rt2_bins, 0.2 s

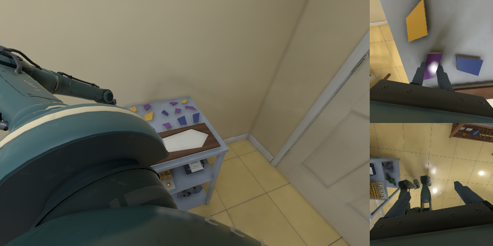R 320 -266 296, 0 0 -100, 0 -100 0, 110. L 120 681 20, 0 0 -100, 76 -65 -1, 29. Base. Head 52 40. Camera 82 67 502, 48 60 -64, 78 -62 0

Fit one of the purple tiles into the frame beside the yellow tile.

0 128 128 128 128 128 128 0 128 128 130 128 128 128 213 128 128 128 128 128
